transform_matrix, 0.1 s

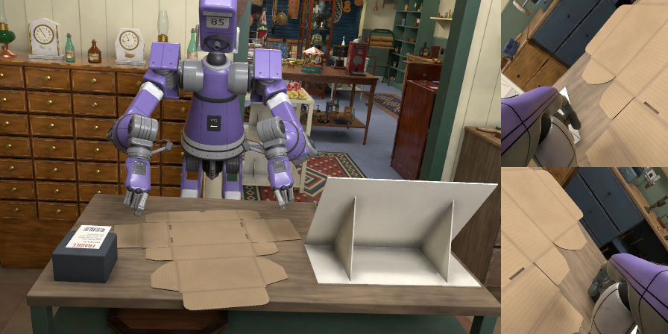R 647 -195 90, -6 -24 -97, 97 23 -11, 33, tips 16 12 113, 16 78 110, 6 43 75, -10 41 66. L 582 208 91, -13 21 -97, -99 -9 11, 34, tips 16 -11 115, 16 -76 108, 6 -44 75, -10 -40 66. Base. Camera 1776 22 630, -94 7 -33, 5 100 7
right matrix: -0.247 0.967 -0.057 0.647 0.944 0.227 -0.239 -0.195 -0.219 -0.113 -0.969 0.090; gripper: 0.033; thumb: 0.016 0.012 0.113; index: 0.016 0.078 0.110; middle: 0.006 0.043 0.075; ring: -0.010 0.041 0.066
left matrix: 0.064 -0.990 -0.126 0.582 -0.973 -0.089 0.211 0.208 -0.220 0.110 -0.969 0.091; gripper: 0.034; thumb: 0.016 -0.011 0.115; index: 0.016 -0.076 0.108; middle: 0.006 -0.044 0.075; ring: -0.010 -0.040 0.066
base: 0.000 0.000 0.000

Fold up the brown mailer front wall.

right matrix: -0.251 0.965 -0.074 0.658 0.942 0.226 -0.248 -0.193 -0.223 -0.132 -0.966 0.081; gripper: 0.028; thumb: 0.016 0.017 0.106; index: 0.016 0.075 0.108
left matrix: 0.058 -0.987 -0.152 0.592 -0.973 -0.089 0.211 0.210 -0.222 0.136 -0.966 0.080; gripper: 0.028; thumb: 0.016 -0.016 0.111; index: 0.016 -0.075 0.108
